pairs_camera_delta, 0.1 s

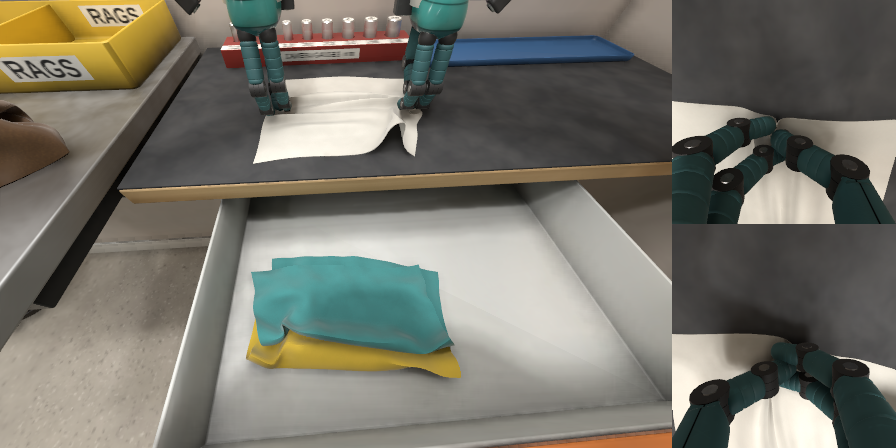R 112 -184 339, 1 57 82, 7 82 -57, 0, tips 0 1 138, 12 -2 142, -12 -1 140. L -86 -180 332, 2 57 82, -8 -82 57, 0, tips 0 -2 142, 12 -15 144, -12 2 145. Base. Head -4 56. Camera 1030, 0 -56 -83

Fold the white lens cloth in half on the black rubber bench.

R: position x=+1 y=+1 z=+4 rotation rx=+0.0 ry=+0.1 rz=+0.1 thumb thumb_x=+0 thumb_y=+16 thumb_z=-10 index index_x=+0 index_y=-17 index_z=-9 middle middle_x=+0 middle_y=-12 middle_z=-6 | L: position x=+0 y=+1 z=+3 rotation rx=-0.2 ry=-0.1 rz=+0.0 thumb thumb_x=+0 thumb_y=-24 thumb_z=-18 index index_x=+0 index_y=+18 index_z=-8 middle middle_x=+0 middle_y=+24 middle_z=-16
